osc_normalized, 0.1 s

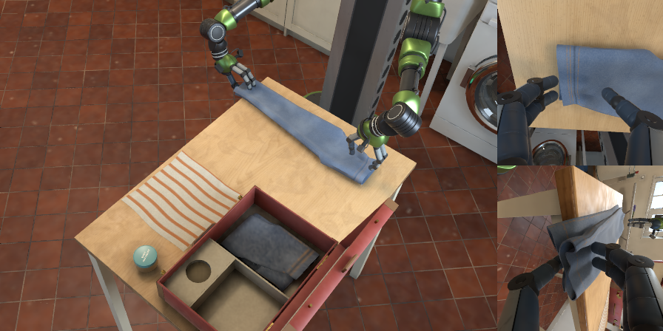R 489 -179 5, 6 89 -46, 2 45 89, 28, tips 0 -22 145, 12 23 146, -12 23 146. L 574 320 65, 0 -1 -100, -6 -100 1, 59, tips 0 39 145, 12 -37 146, -12 -38 146. Base. Camera 1653 581 1323, -52 -33 -79, -58 81 5

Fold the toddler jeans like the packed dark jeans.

[-0.001, -0.004, 0.006, 0.000, 0.000, 0.000, 0.68, 0.000, 0.007, 0.000, 0.000, -0.020, 0.000, 0.000, -0.006, 0.000, 0.000, 0.000, 0.000, 0.000, 0.000, 0.000, 0.06, 0.000, 0.000, 0.000, 0.000, 0.000, 0.000, 0.000, 0.000, 0.000, 0.000, 0.000, 0.000]
